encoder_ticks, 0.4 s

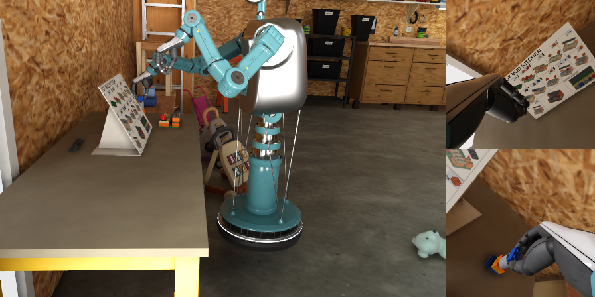R joints 60 13 -46 70 19 -74 39, 657 -130 846, -2 -2 -100, 100 -4 -2, 26, tips 16 26 125, 22 67 125, 5 68 125. L joints 49 41 -6 120 42 -113 28, 499 332 1037, 0 0 -100, -100 -8 0, 0, tips 13 -43 122, 22 -50 126, 4 -51 125. Torso joints 276. Base. Camera 413 1877 1223, -9 -95 -31, -100 8 5
2736,2191,1526,2839,2267,1202,2491,26,16,26,125,22,67,125,5,68,125,2603,2510,1976,3416,2523,763,2370,0,13,-43,122,22,-50,126,4,-51,125,276,0,0,2048

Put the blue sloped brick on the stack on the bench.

2731,2187,1524,2827,2259,1212,2498,11,18,50,118,21,52,120,5,60,122,2603,2510,1975,3416,2522,764,2370,0,12,-42,121,22,-49,125,4,-49,125,276,0,0,2048
